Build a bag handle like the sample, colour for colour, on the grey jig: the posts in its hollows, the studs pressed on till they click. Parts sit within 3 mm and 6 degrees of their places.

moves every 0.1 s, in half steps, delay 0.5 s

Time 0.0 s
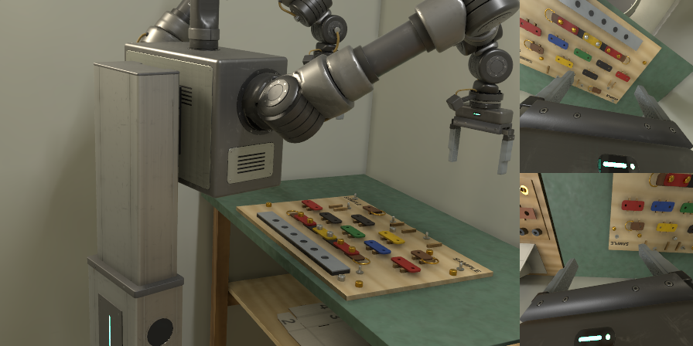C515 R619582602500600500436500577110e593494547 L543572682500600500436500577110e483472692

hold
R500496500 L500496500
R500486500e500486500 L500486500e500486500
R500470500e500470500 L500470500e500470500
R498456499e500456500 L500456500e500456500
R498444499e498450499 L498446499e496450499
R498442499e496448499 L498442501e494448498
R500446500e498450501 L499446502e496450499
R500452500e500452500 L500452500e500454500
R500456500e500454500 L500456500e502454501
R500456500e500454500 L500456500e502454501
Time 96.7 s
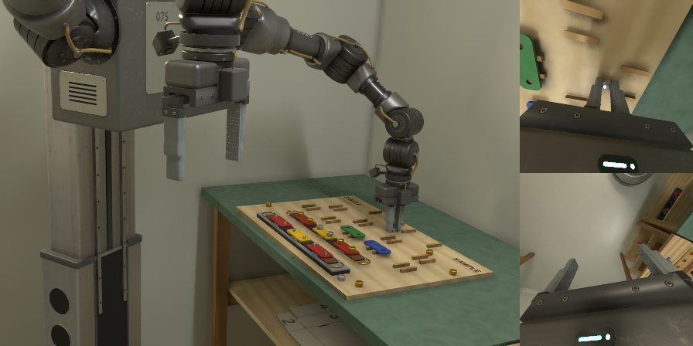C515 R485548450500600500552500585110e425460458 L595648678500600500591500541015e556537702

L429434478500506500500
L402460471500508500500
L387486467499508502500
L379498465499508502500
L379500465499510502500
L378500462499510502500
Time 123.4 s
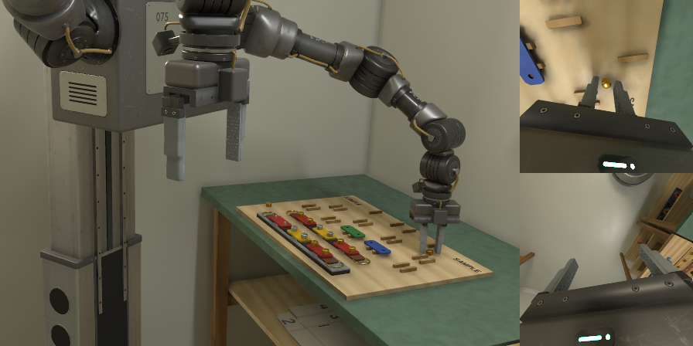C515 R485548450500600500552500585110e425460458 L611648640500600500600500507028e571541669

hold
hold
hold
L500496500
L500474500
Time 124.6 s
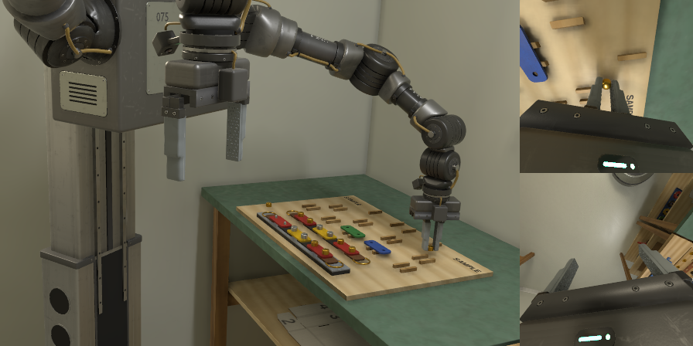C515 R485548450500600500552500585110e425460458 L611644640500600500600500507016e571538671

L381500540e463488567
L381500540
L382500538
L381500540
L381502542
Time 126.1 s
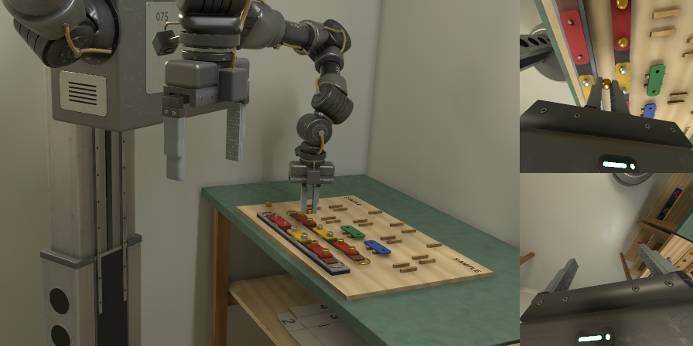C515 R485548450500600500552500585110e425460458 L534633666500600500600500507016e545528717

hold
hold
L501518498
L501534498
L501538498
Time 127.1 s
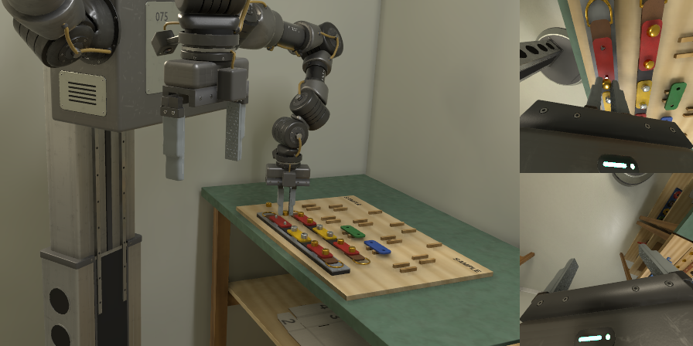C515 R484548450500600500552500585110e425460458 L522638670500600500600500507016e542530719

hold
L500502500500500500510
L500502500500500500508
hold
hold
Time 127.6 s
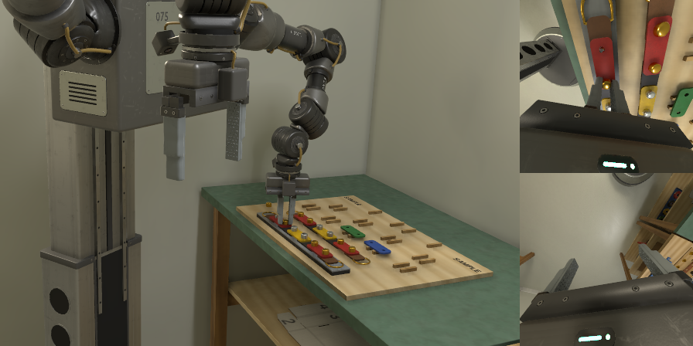C515 R485548450500600500552500585110e425460458 L522643669500600500600500507016e544533717

L500496500
L499476502
L497456510
L490452543
L484462581500500500504
L479478606
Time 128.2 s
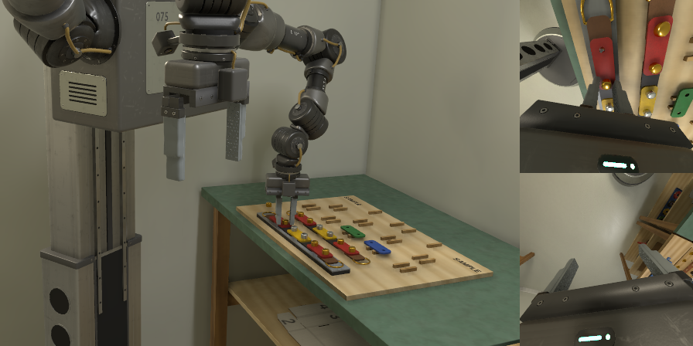C515 R485548450500600500552500585110e425460458 L522643669500600500600500507024e544533717

L479490614
L478498616e429434540
L478500616e438438531
L479502614
L477506612e479462507
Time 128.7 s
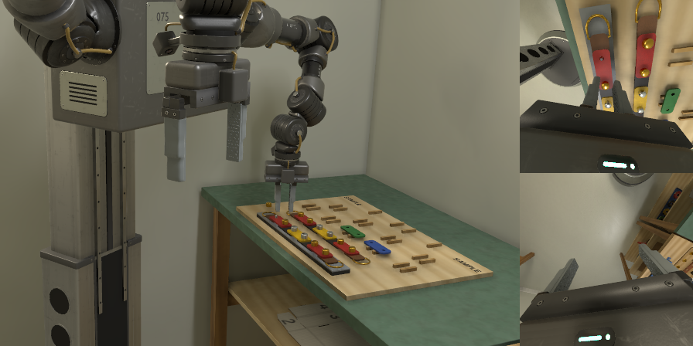C515 R485548450500600500552500585110e425460458 L521635677500600500600500507024e536523725

L481522599e512490495
L486538579e535524485
L494548544e542544483
L498544516e533546486
L500526500e519530491
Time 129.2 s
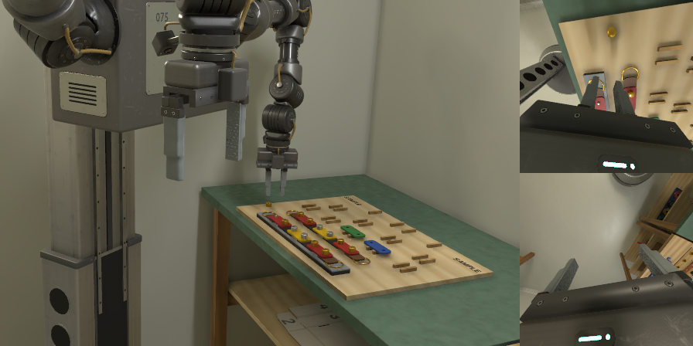C515 R485548450500600500552500585110e425461458 L515634705500600500600500507028e520507734

L498510499
hold
L498500499
hold
L500508500
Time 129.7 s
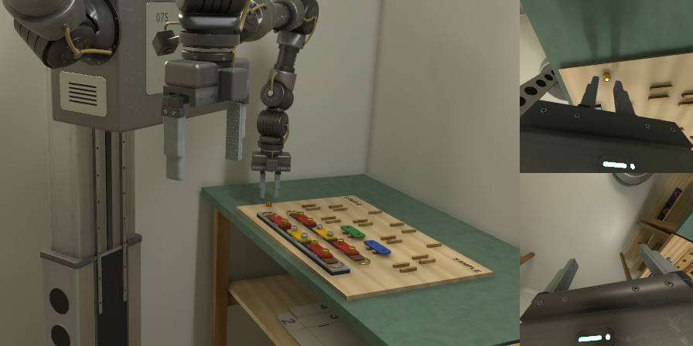C515 R485548450500600500552500585110e425460458 L512642721500600500600500506028e526511731

L502518501
L502524501
L499520502
L498514501
hold
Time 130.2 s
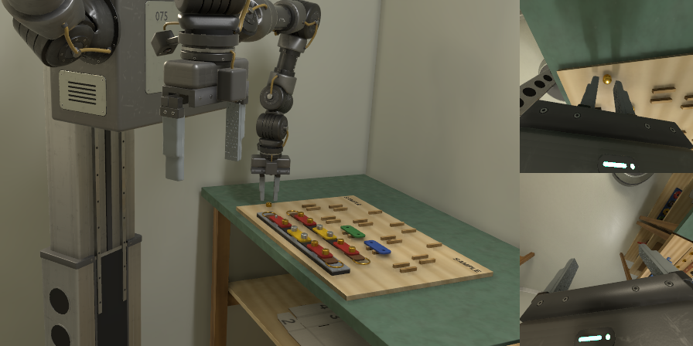C515 R484548450500600500552500585110e425460458 L512643721500600500600500507028e527513731

hold
hold
L501500498500498500472
hold
hold
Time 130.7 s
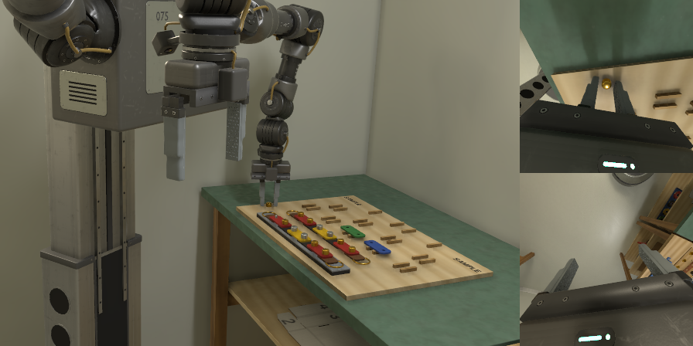C515 R485548450500600500552500585110e425460458 L512648721500600500600500507028e529518729

hold
L500488500
L500466500
L500442492
L503426476e475428510
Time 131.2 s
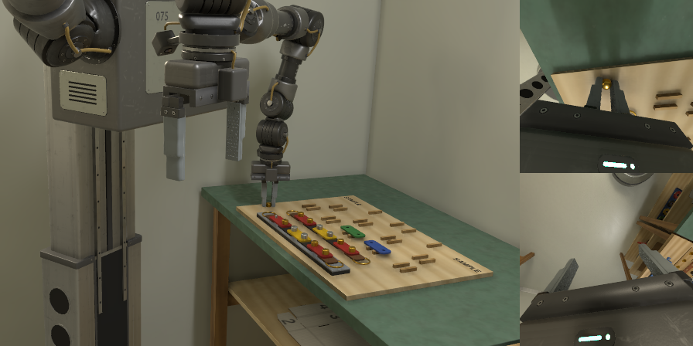C515 R485548450500600500552500585110e425460458 L512648721500600500600500508016e529518729

L504434447
L508456417
L512480395
L514494388
L513500392
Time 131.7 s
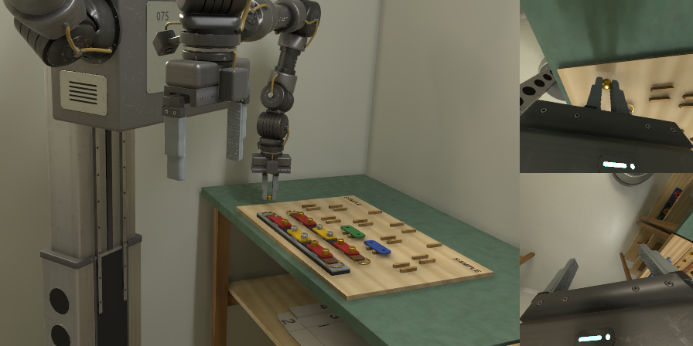C515 R485548450500600500552500585110e425460458 L512641720500600500600500508015e527512731

L511504399
L508506417
L507510438
L504510464
L500506484
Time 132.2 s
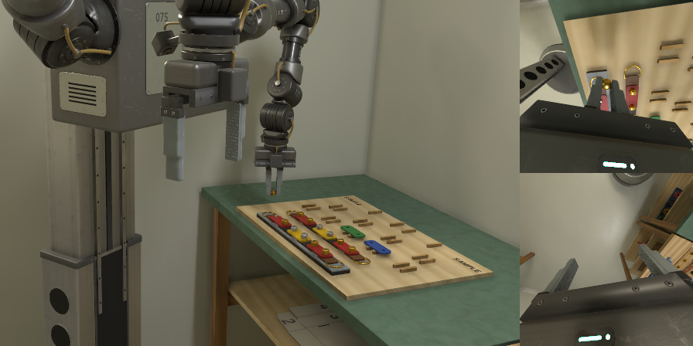C515 R485548450500600500552500585110e425460458 L515633698500600500600500508015e526507731

hold
hold
hold
L500516500
L500534500
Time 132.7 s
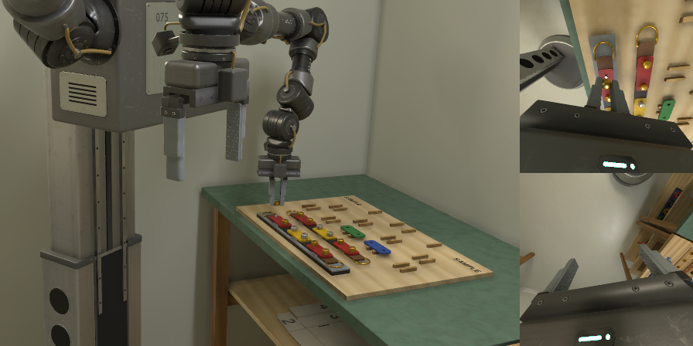C515 R485548450500600500552500585110e425460458 L517634682500600500600500508015e532519727

L502538501
L500528500
L500520500
L498516499
L500510500500502500500
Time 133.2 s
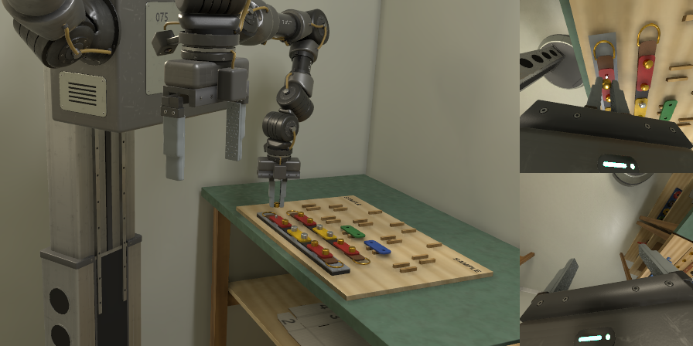C515 R485548450500600500552500585110e425460458 L516636682500600500600500508015e533520727

hold
hold
L500500500500500500510
L500500500500500500508
hold
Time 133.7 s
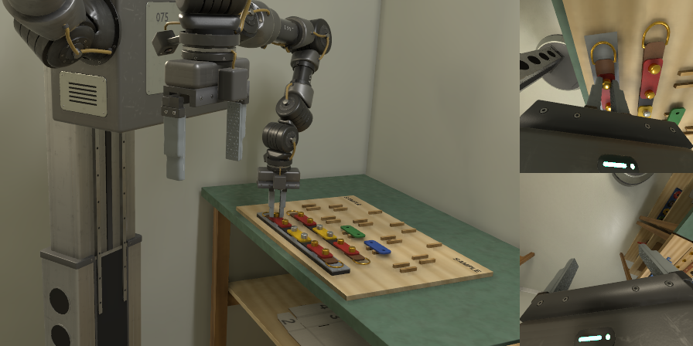C515 R485548450500600500552500585110e425460458 L517643682500600500600500507015e535526725

hold
L500498500
L500486500
L500476500
L500476500
L500484500
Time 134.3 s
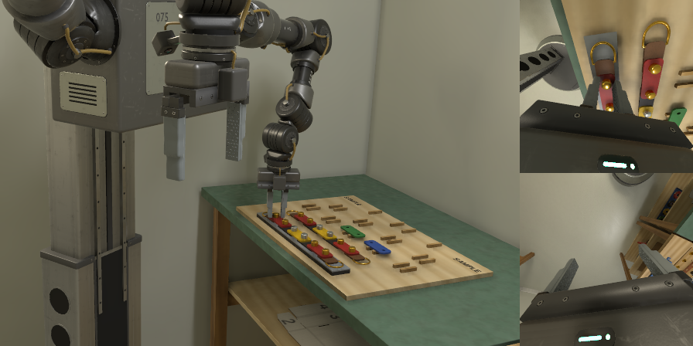C515 R485548450500600500552500585110e425460458 L517643682500600500600500507023e535526725

hold
hold
hold
L500500500500500500477
hold
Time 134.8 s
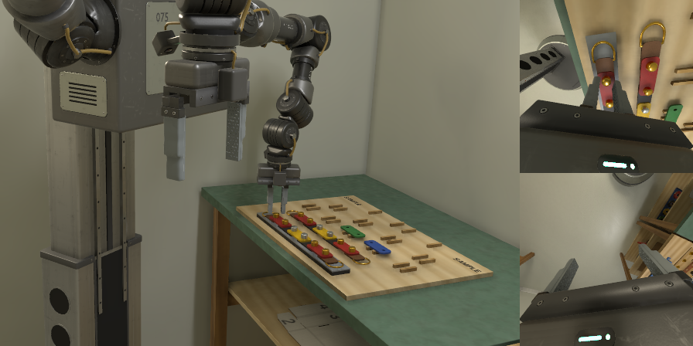C515 R485548450500600500552500585110e425460458 L517639682500600500600500507023e534524726

hold
hold
hold
hold
L499504502
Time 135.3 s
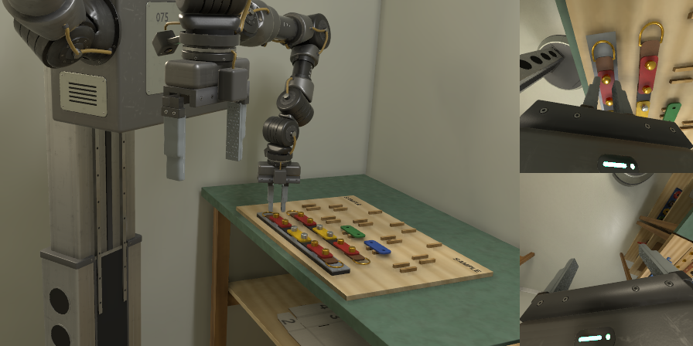C515 R485548450500600500552500585110e425460458 L517638682500600500600500507015e534523726

L499510502
L499516502
L500520500
L500522500
L500528500
L500528500
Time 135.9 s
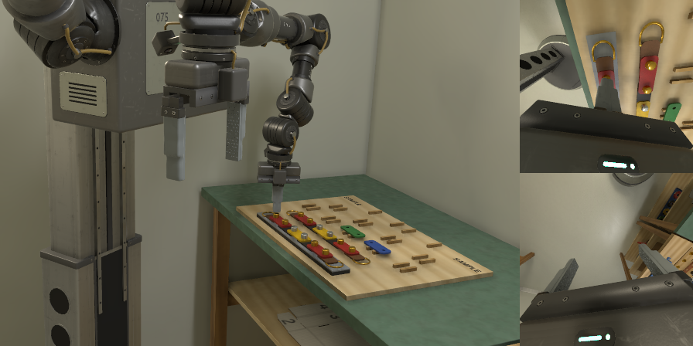C515 R485548450500600500552500585110e425460458 L517639682500600500600500507000e534523726

hold
hold
L500512500
L500498500
L500492500
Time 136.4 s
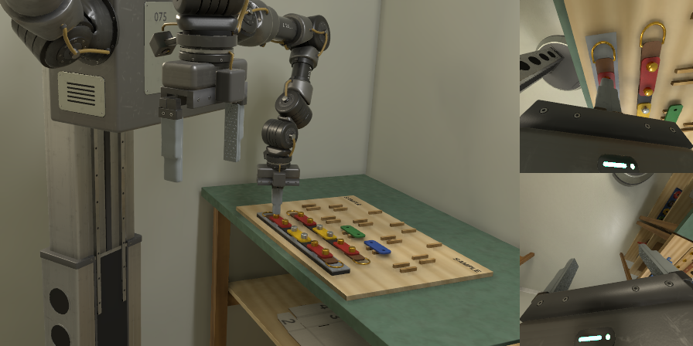C515 R484548450500600500552500585110e425460458 L516640682501600501600499507000e534524726

L501488496
L509488475
L520492451
L528500437
L529506440
L519510462
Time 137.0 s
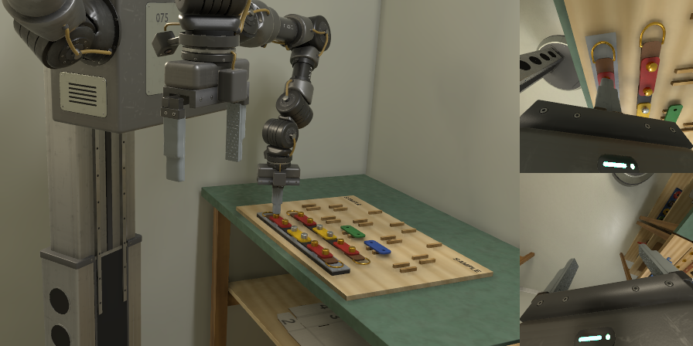C515 R485548450500600500552500585110e425461458 L517640682500600500600500507000e534524726

L509514484
L498516499
L498518501
L498524501
L498528501
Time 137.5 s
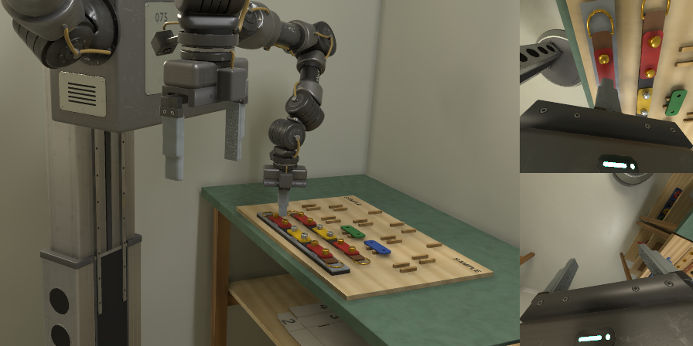C515 R485548450500600500552500585110e425460458 L521639672500600500600500507000e539530722

L498528501
hold
hold
L498512501
L498498501
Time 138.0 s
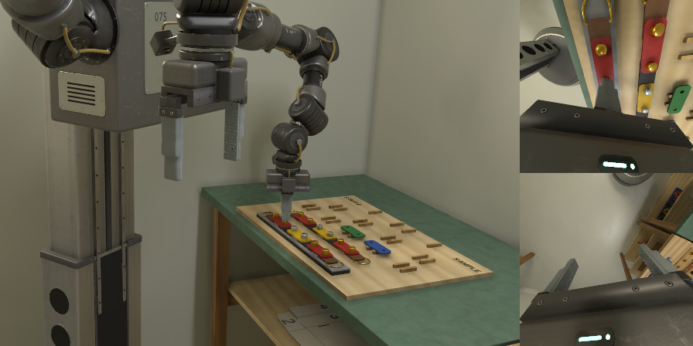C515 R484548450500600500552500585110e425460458 L522640670501600500600499507000e540533720

L498492501
L501488496
L509488475e520506481
L519492453
L527500439
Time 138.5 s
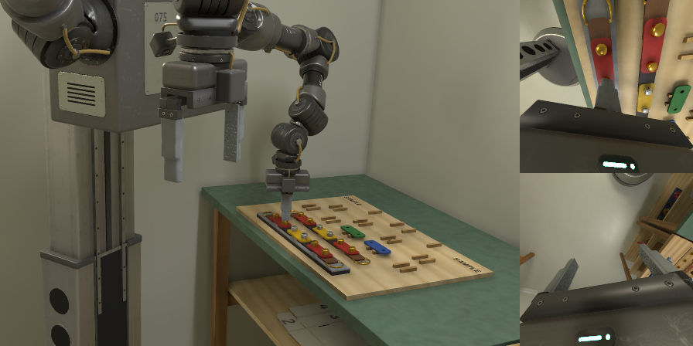C515 R484548450500600500552500585110e425461458 L522640670501600500600499507000e540533720

L527506439
L519512460
L509514484
L500516500
L498518501
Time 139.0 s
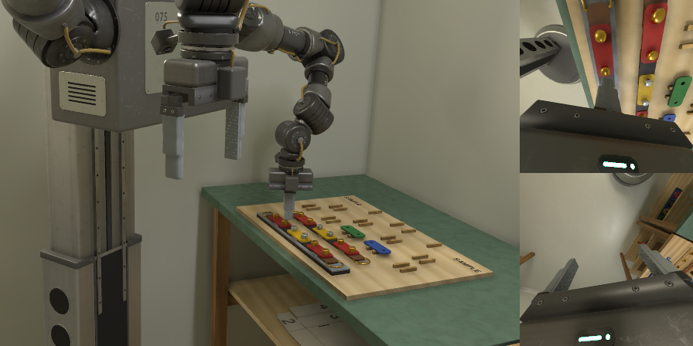C515 R484548450500600500552500585110e425460458 L524638664500600500600500507000e543534717

L498524501
L498530501
hold
hold
hold
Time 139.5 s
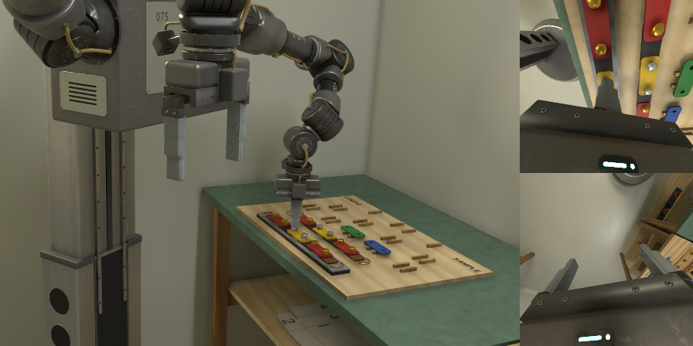C515 R485548450500600500552500585110e425460458 L528640657500600500600500507000e549541710

hold
L498512501
L498498501
L499490502
L501488498
L509488475
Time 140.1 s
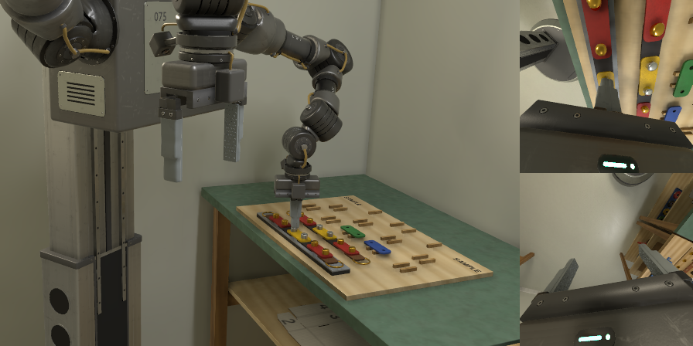C515 R484548450500600500552500585110e425460458 L528640657501600500600499507000e548541710

L517492453
L526500437
L527508439
L519512460
L509514484
